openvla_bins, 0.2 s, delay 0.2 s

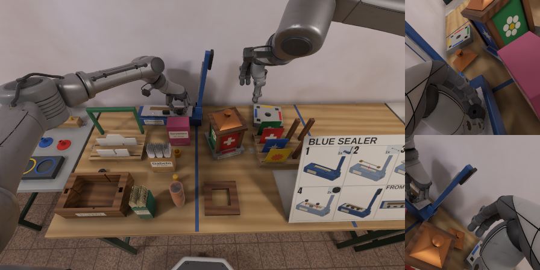R 136 -133 538, 0 63 77, -15 -77 63, 64, tips 12 11 134, 26 91 135, 7 91 136, -11 43 71. L -105 -109 829, -1 63 77, -99 10 -9, 18, tips 16 -34 133, 26 -69 136, 7 -68 135, -11 -45 61. Base. Head 2 50. Camera 655, 0 -64 -77

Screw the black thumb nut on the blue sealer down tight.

129 128 128 128 128 128 158 128 128 128 128 128 128 128 128 128 128 128 128 128 127 128 129 111 111 49 128 132 129 128 124 129 128 125 129 128 128 128 128 128 128 128 128
